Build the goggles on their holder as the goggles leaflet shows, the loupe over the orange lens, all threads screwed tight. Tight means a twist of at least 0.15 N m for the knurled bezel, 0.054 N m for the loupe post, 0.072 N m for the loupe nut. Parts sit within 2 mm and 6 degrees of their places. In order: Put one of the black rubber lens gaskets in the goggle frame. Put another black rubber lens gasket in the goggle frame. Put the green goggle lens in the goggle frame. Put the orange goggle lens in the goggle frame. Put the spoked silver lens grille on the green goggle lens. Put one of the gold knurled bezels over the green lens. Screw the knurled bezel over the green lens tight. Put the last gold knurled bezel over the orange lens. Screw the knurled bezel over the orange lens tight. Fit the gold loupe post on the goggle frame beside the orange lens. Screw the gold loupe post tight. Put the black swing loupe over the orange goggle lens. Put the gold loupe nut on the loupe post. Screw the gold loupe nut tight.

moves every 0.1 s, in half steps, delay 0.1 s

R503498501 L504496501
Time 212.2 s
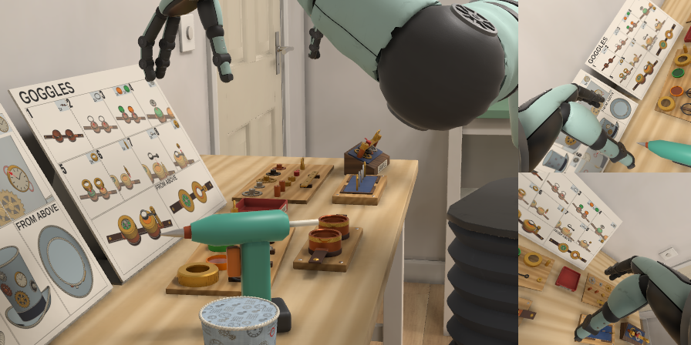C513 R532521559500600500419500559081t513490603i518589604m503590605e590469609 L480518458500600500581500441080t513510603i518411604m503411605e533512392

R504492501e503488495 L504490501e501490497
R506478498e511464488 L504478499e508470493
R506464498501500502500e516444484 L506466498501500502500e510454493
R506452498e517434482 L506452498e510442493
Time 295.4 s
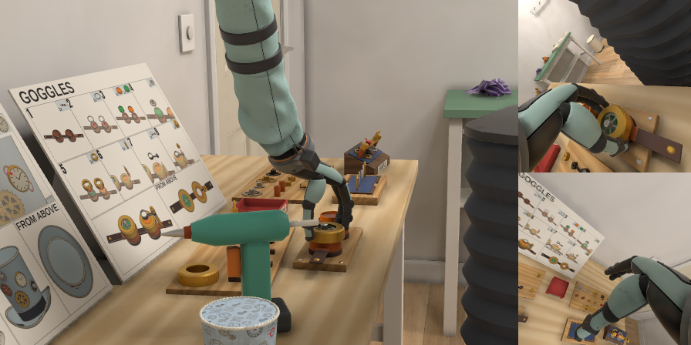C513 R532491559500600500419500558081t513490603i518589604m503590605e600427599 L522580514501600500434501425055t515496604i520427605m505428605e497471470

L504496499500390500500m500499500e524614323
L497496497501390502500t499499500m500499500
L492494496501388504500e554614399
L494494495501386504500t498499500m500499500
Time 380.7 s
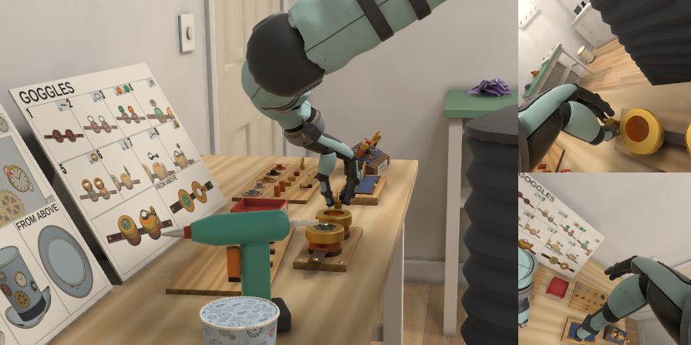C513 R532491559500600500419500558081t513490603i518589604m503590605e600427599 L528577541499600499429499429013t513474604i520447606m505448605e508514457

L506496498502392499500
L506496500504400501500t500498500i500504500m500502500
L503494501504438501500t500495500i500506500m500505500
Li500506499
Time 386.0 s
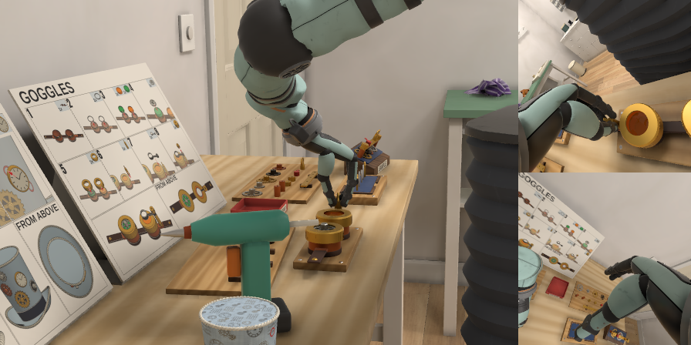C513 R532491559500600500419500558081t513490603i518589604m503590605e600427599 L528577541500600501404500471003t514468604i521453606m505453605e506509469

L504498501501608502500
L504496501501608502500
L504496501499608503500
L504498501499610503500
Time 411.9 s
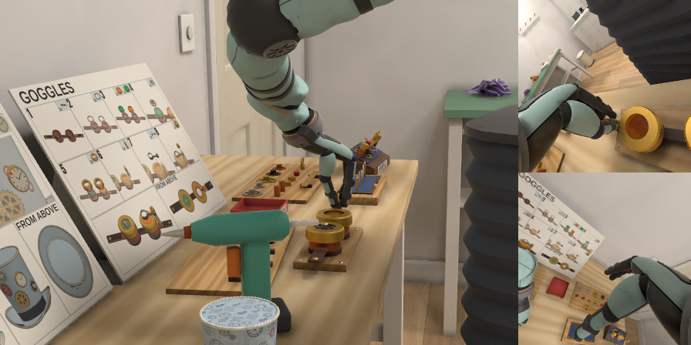C513 R532491559500600500419500558081t513490603i518589604m503590605e600427599 L528577541500600501414501449000t517467605i522453607m504457603e503503466

Lt498487495i497508497
L505496503500494500500t499496499i498502500m500501500
L503498503499456503500t500501500i500499500m500499500
L503498501499416503500t500501500i500498500m500498500
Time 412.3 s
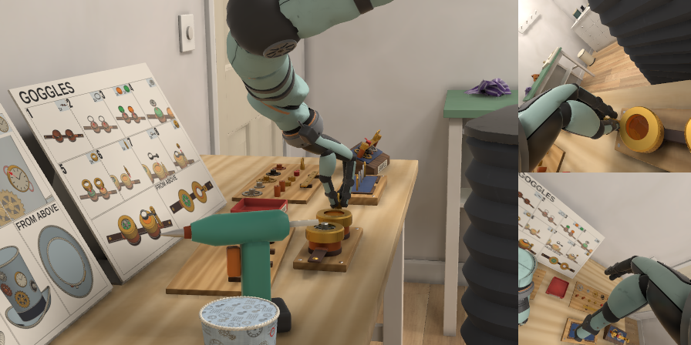C513 R532491559500600500419500558081t513490603i518589604m503590605e600427599 L528577542499600500422499438001t517469605i522453607m504457604e502502464

L504498499500406500500t500501500i500496501m500498500e490480461
L508498498503414497500t500501500i499497500m500497500e512536446
L508498498504412499500t500504499i499494499m500494500e539592429
L504498499503400501500t499507499i499492499m500489501e560614439
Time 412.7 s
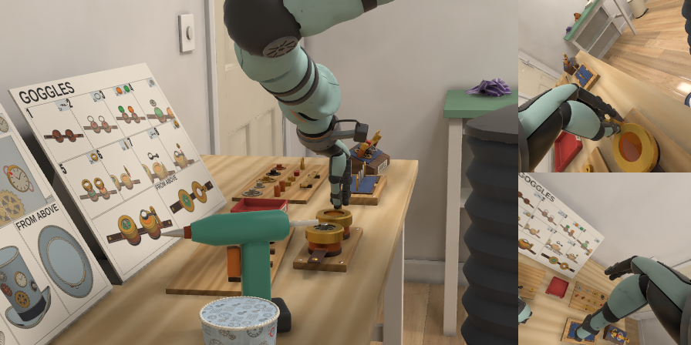C513 R532491559500600500419500558081t513490603i518589604m503590605e600427599 L529577541501600499479499402008t516472605i522449607m504453604e505508453

L502498499501392502500t497507499i499495499m501488501
L501496497501388502500i499499499m501495501
L501492497503408503500t498500500i499501499m501500501
L502484499501454504500
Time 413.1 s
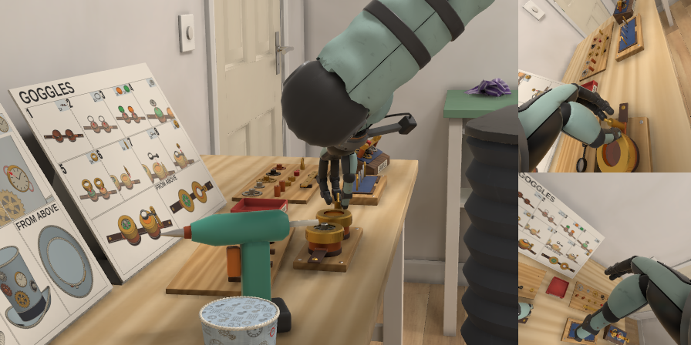C513 R532491559500600500419500558081t513490603i518589604m503590605e600427599 L529577541502600500547499412022t513478604i521445606m505443605e517526449

L502478499499488504500
L500472500t500499500
L499470498
L501476497500500500500
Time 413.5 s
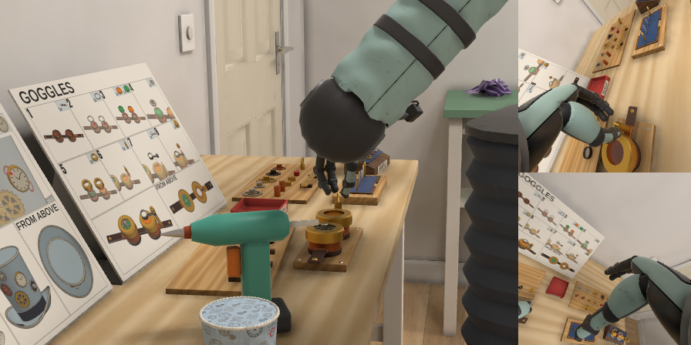C513 R532491559500600500419500558081t513490603i518589604m503590605e599427599 L529571541500600500557500418019t513477604i520445605m506445605e521531450

L495482497500494500500t500505500i500495500m500495500
L479480492500484500500t500507500i500493500m500493500
L458488486500474500500
L440506481500470500500
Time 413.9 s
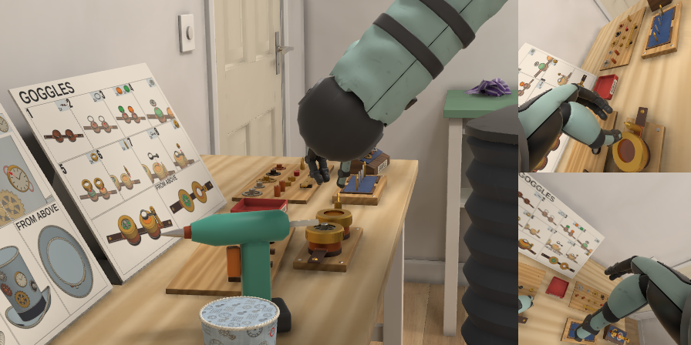C513 R532491559500600500419500558081t513490603i518589604m503590605e600427599 L523568539500600500566500425031t513482604i520439605m506439606e521530449

L432520477500470500500
L431528475501470502500e497496484
L435532474501468502500
L442532476500468500500
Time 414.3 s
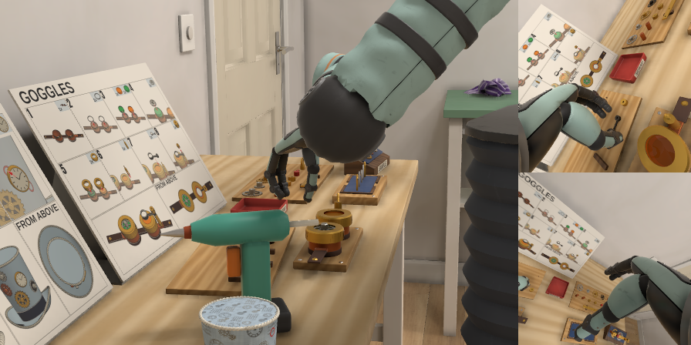C513 R532491559500600500419500558081t513490603i518589604m503590605e600427599 L508575534500600501582500443033t513483604i520438605m506438606e521530445

L456534480498472501500
L475538487499478503500
L489532493501484502500
L497514497
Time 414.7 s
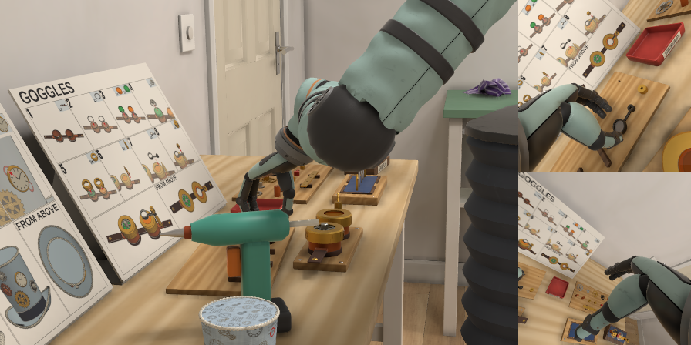C513 R532491559500600500419500558081t513490603i518589604m503590605e600427599 L501582531500600500590500457033t513484604i520438605m506438606e523532446

hold
hold
hold
L502506499
L500514500
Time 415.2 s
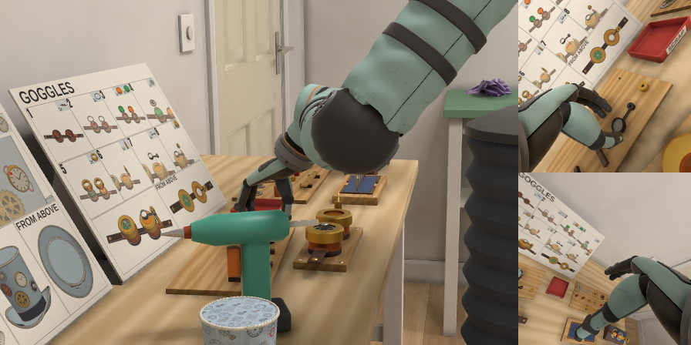C513 R532491559500600500419500558081t513490603i518589604m503590605e600427599 L501583531500600500591500459033t513484604i520438605m506438606e524533446

L500514500
L502510499
L502508499
L502506499
